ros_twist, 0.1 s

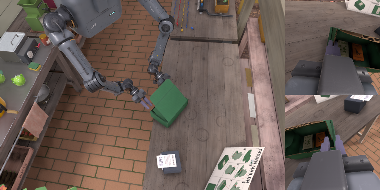R 439 -39 138, 89 7 -45, 6 -100 -4, 20. L 459 188 115, 90 10 -42, 12 -99 4, 2. Base. Camera 995 -475 1408, -43 31 -85, 69 72 -9

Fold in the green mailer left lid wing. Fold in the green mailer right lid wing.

right_twist: {linear: {x: -0.014, y: -0.138, z: 0.097}, angular: {x: -0.10, y: 0.44, z: 0.05}}
right_gripper: {position: 0.000}
left_twist: {linear: {x: 0.000, y: 0.000, z: 0.000}, angular: {x: 0.00, y: 0.00, z: 0.00}}
left_gripper: {position: 0.000}
cmd_vel: {linear: {x: 0.000, y: 0.000}, angular: {z: 0.00}}
